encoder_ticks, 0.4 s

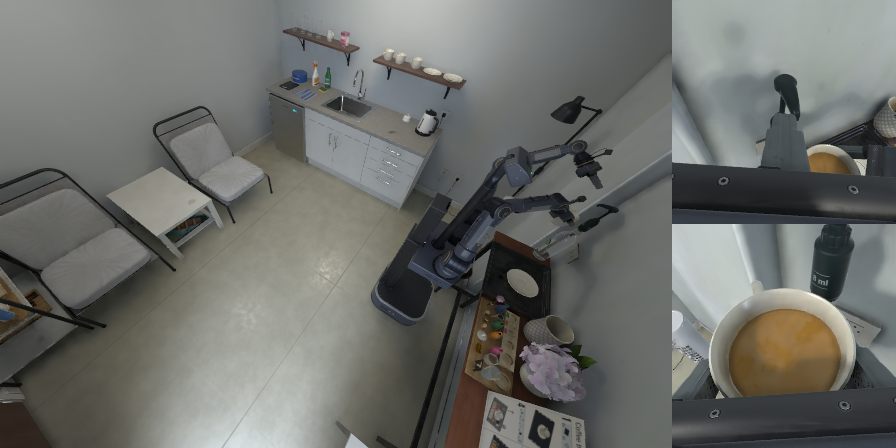R joints -90 49 -55 67 22 41 2, 436 283 1334, 63 53 -57, 64 -77 0, 97. L joints -83 -19 -63 54 -11 77 -31, 453 367 1508, 79 -45 -42, -50 -87 1, 0. Torso joints 584. Base. Camera -259 -1094 2167, -27 55 -79, 83 54 9
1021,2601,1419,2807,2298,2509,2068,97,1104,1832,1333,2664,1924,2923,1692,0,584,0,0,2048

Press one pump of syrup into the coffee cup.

1021,2600,1419,2807,2298,2507,2067,84,1105,1831,1333,2664,1924,2923,1691,0,584,0,0,2048
